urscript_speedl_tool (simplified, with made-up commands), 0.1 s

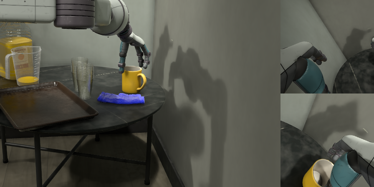R -15 489 1702, 1 100 1, 69 -1 72, 106, tips 21 -5 153, 30 121 155, 6 121 155. L -423 145 1779, 10 99 10, -71 14 -69, 119, tips 21 14 152, 30 -130 154, 6 -130 154. Camera 1001, 1 34 94, 100 -4 0

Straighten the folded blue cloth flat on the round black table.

right: speedl(in_tool([-0.028, -0.073, -0.066, -0.02, -0.01, 0.43]), a=5)
right: rq_move(29)
right: set_thumb([0.000, 0.000, 0.000])
right: set_index([0.000, 0.000, 0.000])
right: set_middle([0.000, 0.000, 0.000])
left: speedl(in_tool([0.000, 0.000, 0.000, 0.00, 0.00, 0.00]), a=5)
left: rq_move(0)
left: set_thumb([0.000, 0.000, 0.000])
left: set_index([0.000, 0.000, 0.000])
left: set_middle([0.000, 0.000, 0.000])
